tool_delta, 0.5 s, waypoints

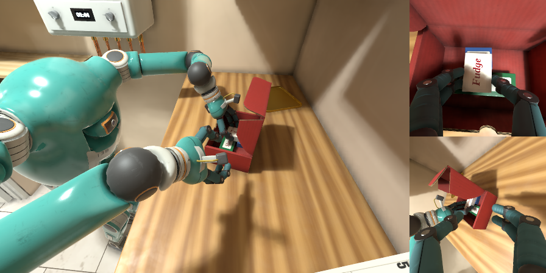R 39 335 317, 57 51 65, 17 70 -69, 51, tips 0 -35 145, 12 34 146, -12 33 146. L 105 447 530, 51 85 -14, -31 3 -95, 45, tips 0 31 145, 12 -32 147, -12 -31 146. Base. Camera 492, 1 66 75, 100 -1 0

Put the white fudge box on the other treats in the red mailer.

R533448509504494494501t500500500i500500500m500500500 L516484461496506498514t500509500i500493500m500493500 B500500500
